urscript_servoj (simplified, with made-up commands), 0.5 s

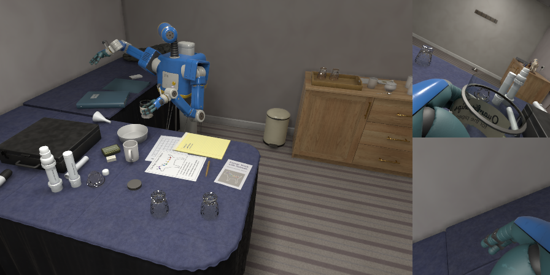R joints -52 99 78 131 -118 104 -20, 426 -491 1207, 79 -17 -59, -34 -92 -18, 96, tips 15 -12 123, 21 106 124, 4 106 125. L joints 15 13 -4 131 8 -71 87, 596 139 1044, 62 -69 -37, -74 -67 0, 62, tips 15 -9 124, 21 -84 125, 4 -87 125. Torso joints 580. Base. Camera 1809 1313 1821, -74 -43 -51, -51 86 2
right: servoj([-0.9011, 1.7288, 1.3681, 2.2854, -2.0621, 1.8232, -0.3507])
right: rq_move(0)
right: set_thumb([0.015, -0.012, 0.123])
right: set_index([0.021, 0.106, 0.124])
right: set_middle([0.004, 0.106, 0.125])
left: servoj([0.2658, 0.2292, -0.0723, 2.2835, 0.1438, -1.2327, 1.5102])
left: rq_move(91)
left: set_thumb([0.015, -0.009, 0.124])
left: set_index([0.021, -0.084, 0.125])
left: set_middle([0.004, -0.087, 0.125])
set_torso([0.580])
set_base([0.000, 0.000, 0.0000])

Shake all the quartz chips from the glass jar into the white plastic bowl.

right: servoj([-0.9024, 1.7262, 1.3661, 2.2835, -2.0643, 1.8187, -0.3531])
left: servoj([0.2684, 0.2281, -0.0752, 2.2829, 0.1401, -1.2357, 1.5108])
left: rq_move(129)
left: set_thumb([0.018, -0.042, 0.118])
left: set_index([0.020, -0.065, 0.123])
left: set_middle([0.004, -0.076, 0.124])
set_base([0.000, -0.001, 0.0005])
